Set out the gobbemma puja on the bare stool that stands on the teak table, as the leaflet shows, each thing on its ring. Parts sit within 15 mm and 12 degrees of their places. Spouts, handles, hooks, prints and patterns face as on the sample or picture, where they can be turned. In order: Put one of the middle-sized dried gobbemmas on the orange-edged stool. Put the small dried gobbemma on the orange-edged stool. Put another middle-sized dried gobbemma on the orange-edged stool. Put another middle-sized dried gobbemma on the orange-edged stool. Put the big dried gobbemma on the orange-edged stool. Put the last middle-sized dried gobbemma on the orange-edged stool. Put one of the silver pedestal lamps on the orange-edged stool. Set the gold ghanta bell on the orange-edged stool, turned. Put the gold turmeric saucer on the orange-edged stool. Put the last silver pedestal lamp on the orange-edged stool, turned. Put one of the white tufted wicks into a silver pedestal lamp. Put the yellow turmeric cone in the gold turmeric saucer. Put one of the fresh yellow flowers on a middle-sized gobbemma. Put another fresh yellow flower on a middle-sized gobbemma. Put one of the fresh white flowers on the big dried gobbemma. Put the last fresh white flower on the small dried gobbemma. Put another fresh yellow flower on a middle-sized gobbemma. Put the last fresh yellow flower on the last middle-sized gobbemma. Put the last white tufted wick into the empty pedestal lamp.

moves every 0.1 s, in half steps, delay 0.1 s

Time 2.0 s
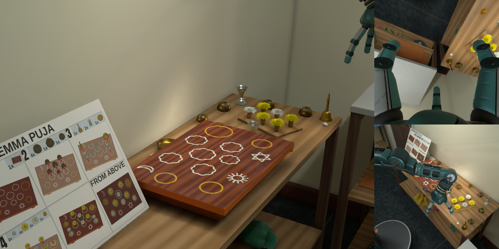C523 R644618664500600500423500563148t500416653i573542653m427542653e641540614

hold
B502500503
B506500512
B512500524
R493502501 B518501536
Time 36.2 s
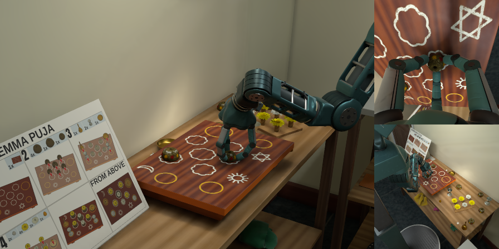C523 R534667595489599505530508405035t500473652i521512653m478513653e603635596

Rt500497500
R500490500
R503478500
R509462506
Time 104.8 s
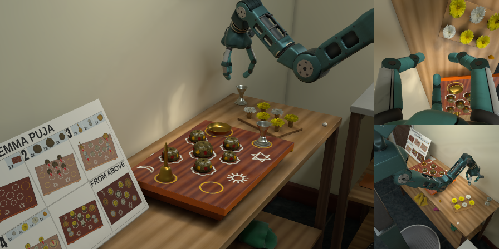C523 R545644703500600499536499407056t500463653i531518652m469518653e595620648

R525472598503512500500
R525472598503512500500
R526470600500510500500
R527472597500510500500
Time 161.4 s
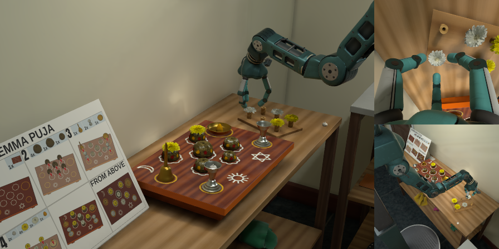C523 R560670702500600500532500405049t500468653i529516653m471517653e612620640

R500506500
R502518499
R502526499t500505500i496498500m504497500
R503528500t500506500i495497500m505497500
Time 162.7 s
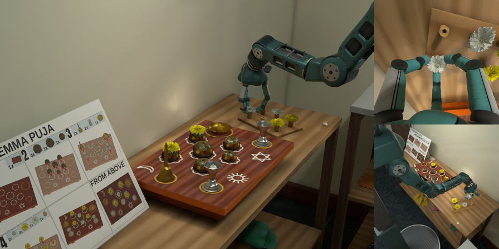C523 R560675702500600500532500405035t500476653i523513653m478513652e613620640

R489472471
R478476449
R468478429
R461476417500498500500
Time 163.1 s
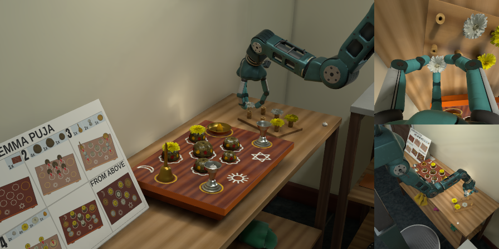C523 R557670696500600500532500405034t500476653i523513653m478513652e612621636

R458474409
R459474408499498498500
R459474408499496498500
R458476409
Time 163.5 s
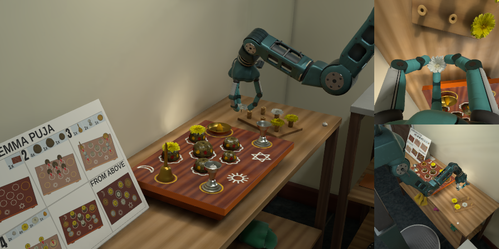C523 R548664677500600501533501406034t500476652i523513653m478513652e610623628

R458474409498498501500
R458474409498498501500
R459474408499496498500
R459474408499496498500
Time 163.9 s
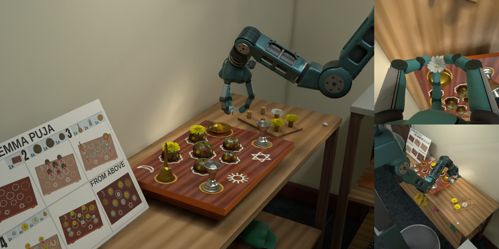C523 R539659656499600500535501406034t500476652i523513653m478513652e606622621

R458474409
R459474411500498500500
R461474410498496501500
R459474408
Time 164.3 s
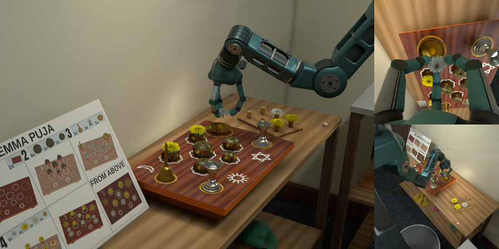C523 R530653636500600501537501407034t500476652i523513653m478513652e598619614

R459474408499498498500
R458474409499498498500i495497498m503499499
R460478413500498500500
R467484425
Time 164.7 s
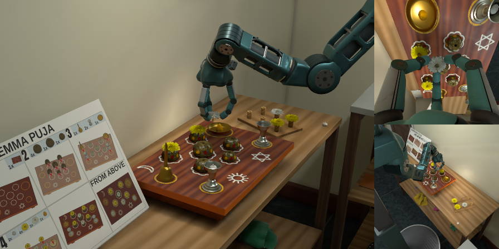C523 R521647616500600500539500408034t500476652i522513653m478513652e589612605

R474494442498498501500
R484506465
R493514483
hold
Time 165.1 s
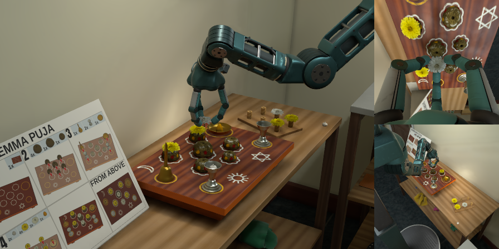C523 R515646603500600500540500408034t500476652i522513652m477513652e584607598

hold
hold
R501510502
R502524503
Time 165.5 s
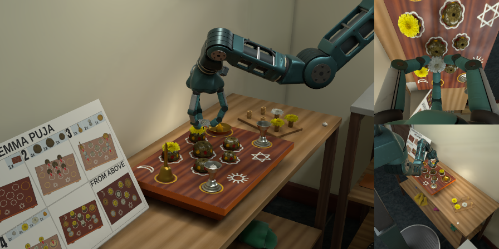C523 R515647602500600500540500408034t500476652i522513652m477513652e584607598

R502538506
R502546506
R502540503
R500528500
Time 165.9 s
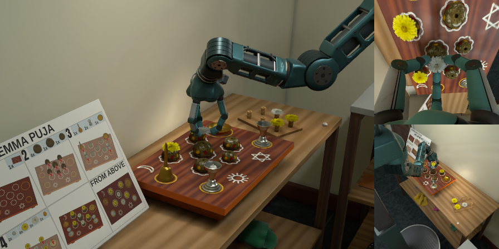C523 R515655603500600500540500408034t500476652i522513652m477513652e586609599

R500522500
R500518500t500502499i497499498
R500512500t500501500i499500500m501499500
R500506500t500499500i501500500m499500500
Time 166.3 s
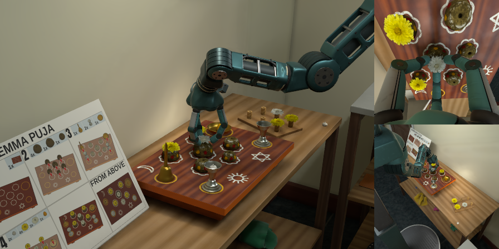C523 R515660603500600500540500408034t500476652i522513652m477513652e587609599

Rt500499500i501501500m499501500
Rt500498500i502501500m498501500
Rt500497500i502501500m498501500
Rt500494500i504502500m496502500
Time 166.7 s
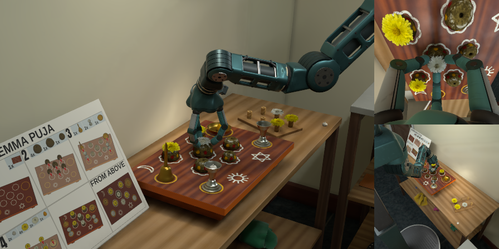C523 R515661603500600500540500408038t500474653i524514652m476514652e587610599

Rm498501500
R500494500t500497500
R500484500
R502470503
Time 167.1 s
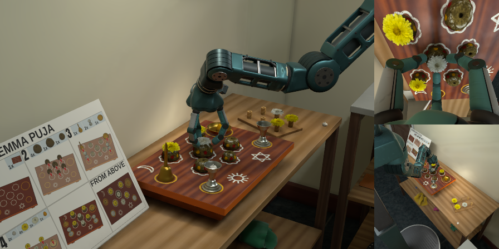C523 R515660603500600500540500408046t500469653i527516652m473515652e587610599

R510458513
R523458531t500498500i501501500m498501500
R538474554500502500500
R551492572t500499500
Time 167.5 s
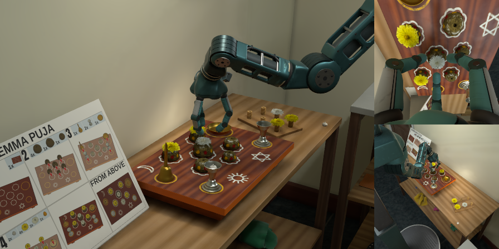C523 R519652608499600500540500408047t500468653i528516652m473516652e588611601

R559506583502504499500
R561514586502506499500
R560516585499506498500
R560516585499504498500
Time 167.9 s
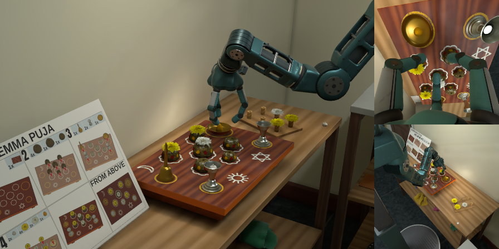C523 R533654628500600499536500407049t500467653i528516652m472516652e601620611

R559516586502504499500
R559516586502506499500
R561516586500506500500
R560516585500506500500
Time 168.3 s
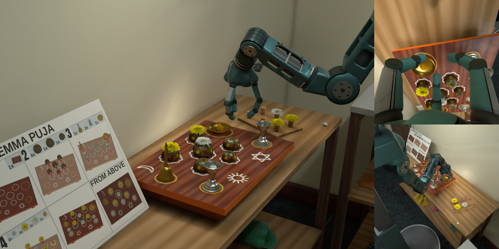C523 R547657647500600499532499405049t500467653i528516652m472516652e612625617

R560516585502506499500
R560516585502506499500
R560516585
R559514586501504502500
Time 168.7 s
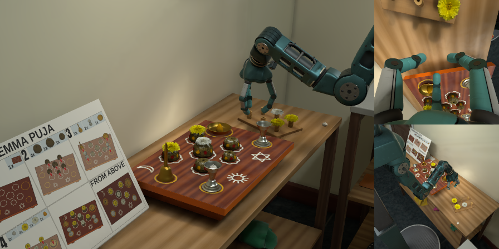C523 R560661666500600499529499404049t500467653i528516652m472516652e620627622

R561516586501506502500
R561516586502506499500
R560516585502506499500
R556516583
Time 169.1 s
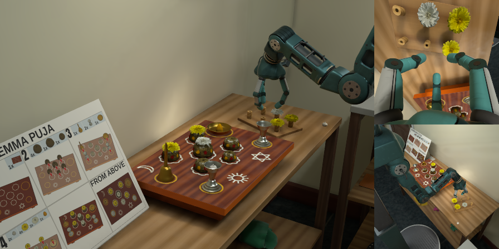C523 R572664683500600499525499403049t500467653i528516652m472516652e624628626

R551520576502502499500
R542522561502502499500
R525524534
R511520514
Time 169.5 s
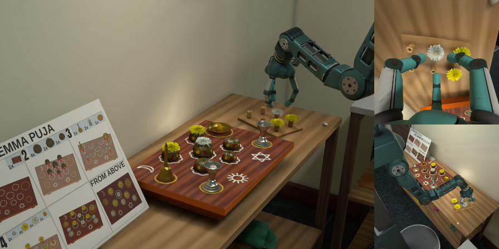C523 R582668698500600499523499403049t500467653i528516652m472516652e626627631

R502510503
hold
hold
hold
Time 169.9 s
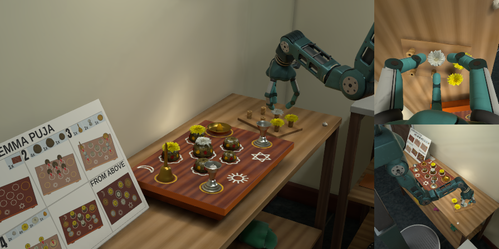C523 R583670699500600500523500403049t500467653i528516652m472516652e627627631

R500512500
R501524502t500503500i498499500m502499500
R501528502t500505500i496498500m504497500
R500526500t500505500
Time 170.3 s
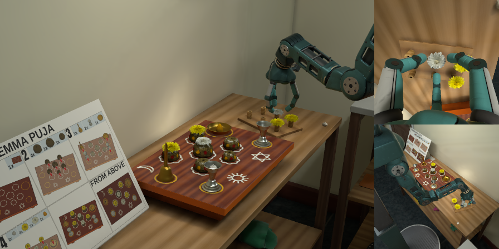C523 R583674699500600500523500403047t500469653i528516652m472516652e627627631

R500516500t500505500i496498500m504497500
Rt500505500i496498500m504497500
R500500500t500505500i496498500m504497500
Rt500500499i496498500m500500499
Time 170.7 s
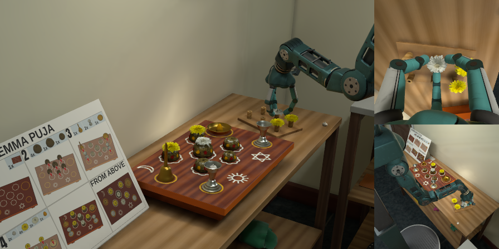C523 R583677699500600500523500403037t500474653i523513653m476514653e627628630

R500498500t500503498i497498498m504498498
R500490500t500504498i496498498m505497498
R499480498
R492474489
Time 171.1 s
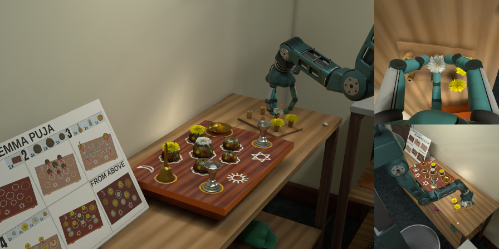C523 R583675699500600500523500403035t500475652i522513652m477513652e627628630

R481472477
R462474456500498500500
R445478436500494500500
R437480425500488500500
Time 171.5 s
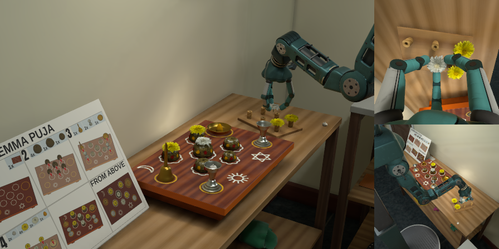C523 R575669690500600501525500403035t500475652i522513652m477513652e625628628

R433478420498486501500
R432478418498486501500
R434478417498484501500
R437476415499484498500
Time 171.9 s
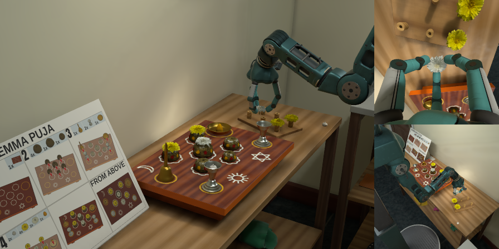C523 R562665674500600501534501406035t500475652i522513652m477513652e622628624

R441476414500484500500
R445478412498484501500
R449478408498484501500
R454476404498484501500
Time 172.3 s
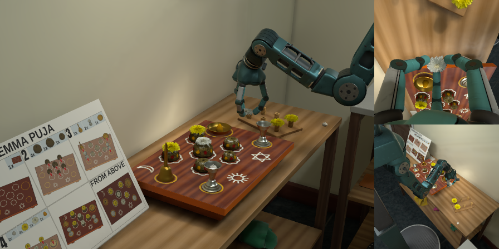C523 R549659654500600501546501411034t500475652i522513652m478513652e616627620

R460476403497484500500
R466476401499484498500
R471478400500482500500
R474478397498482501500
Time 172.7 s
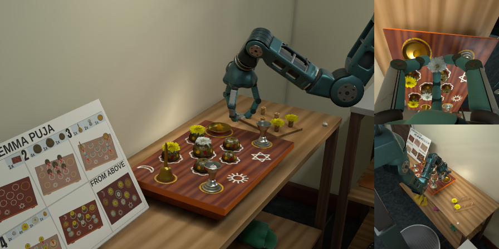C523 R541654633500600501557500417034t500476652i522513652m478513652e611625614

R478476397497484500500
R481476397499486498500
R480478398500488500500
R481486407498492501500
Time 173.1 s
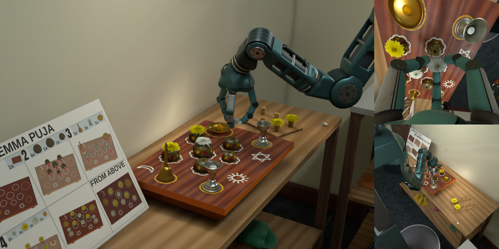C523 R536649610500600500566500425034t500476652i522513652m478513652e606623606

R485492422498494501500
R490504450
R495514476
R498512491
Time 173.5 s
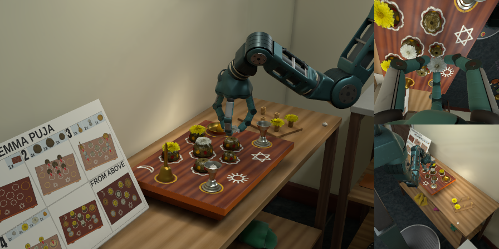C523 R533649595500600500569500427034t500476652i522513652m478513652e602620598

hold
hold
hold
R500510503
R500522503
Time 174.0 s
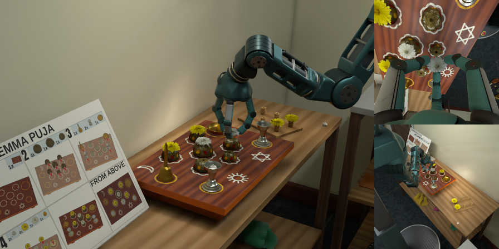C523 R533650594500600500569500427034t500476652i522513652m478513652e603621598

R500538503
R500546503
R500540503
R501530502
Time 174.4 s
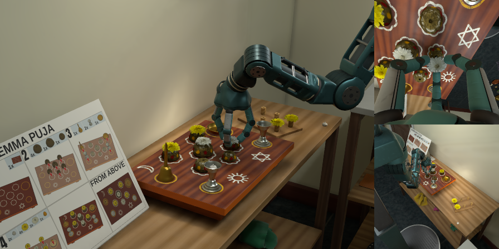C523 R533657595500600500569500427034t500476652i522513652m478513652e605622599

R500522500
R500518500t500502500i497498499m503498499
R500512500t500501500i499499500m501499500
Rt500499500i501500500m499500500
